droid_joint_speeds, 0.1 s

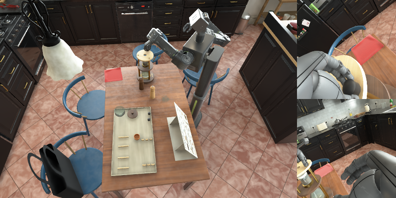R joints -49 43 67 130 120 -67 22, 301 -344 448, 8 86 -50, 100 -9 0, 27, tips 13 20 105, 18 59 106, 3 59 106, -11 60 102, -23 61 92. L joints 114 0 -127 89 88 -79 132, 534 12 350, 0 0 -100, -69 -73 0, 22, tips 12 -21 105, 20 -56 106, 6 -56 105, -8 -34 55, -18 -33 50. Torso joints 863. Base. Camera -268 1220 1516, 32 -49 -81, -84 -55 0

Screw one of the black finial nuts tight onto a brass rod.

[0.00, 0.00, 0.00, 0.01, 0.00, 0.00, 0.00, 0.66, 0.000, 0.000, 0.000, 0.000, 0.000, 0.000, 0.000, 0.000, 0.000, 0.000, 0.000, 0.000, 0.000, 0.000, 0.000, 0.15, 0.47, -0.07, 0.76, -0.91, 0.87, -0.94, 0.94, 0.000, -0.056, -0.018, -0.009, 0.036, -0.009, 0.000, 0.032, -0.010, 0.000, 0.000, -0.021, -0.002, 0.000, -0.021, 0.000, 0.000, 0.000, 0.00]
